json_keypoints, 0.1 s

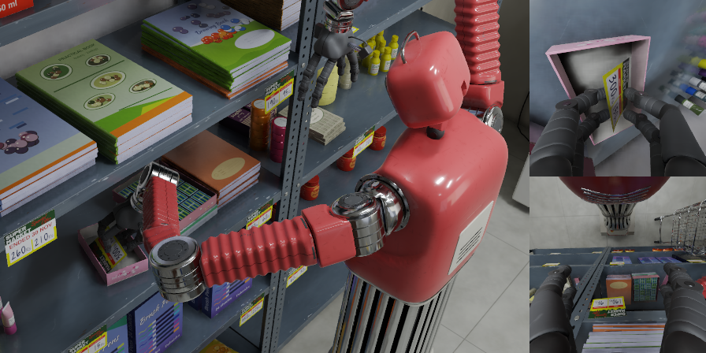R 291 1 1357, 0 0 -100, 0 100 0, 126, tips 18 -74 147, 18 74 147, -18 74 147, -18 -74 147. L 586 393 933, 36 31 -88, 34 83 43, 17, tips 18 16 147, 18 -17 147, -18 -17 146, -18 17 147. Camera -472 1240 2294, 45 -62 -64, -76 -64 8
{"right": {"points": [291.6, 0.6, 1476.5, 291.2, -72.4, 1356.5, 291.5, 73.7, 1356.6], "thumb": [18.4, -73.9, 146.7], "index": [18.4, 73.7, 146.7], "middle": [-18.4, 73.7, 146.7], "ring": [-18.4, -73.7, 146.7]}, "left": {"points": [542.9, 355.9, 1038.7, 592.6, 408.5, 941.2, 579.9, 377.6, 925.1], "thumb": [18.4, 16.3, 146.6], "index": [18.4, -16.9, 146.8], "middle": [-18.4, -16.9, 146.3], "ring": [-18.4, 16.9, 146.6]}}

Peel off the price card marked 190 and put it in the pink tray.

{"right": {"points": [291.4, 0.5, 1476.6, 291.1, -72.4, 1356.5, 291.4, 73.7, 1356.6], "ring": [-18.4, -73.6, 146.7]}, "left": {"points": [539.9, 352.5, 1043.5, 590.5, 407.2, 947.4, 577.4, 375.6, 930.2], "thumb": [18.4, 16.9, 146.6], "index": [18.4, -17.3, 146.2], "middle": [-18.4, -17.9, 146.3], "ring": [-18.4, 17.9, 146.6]}}
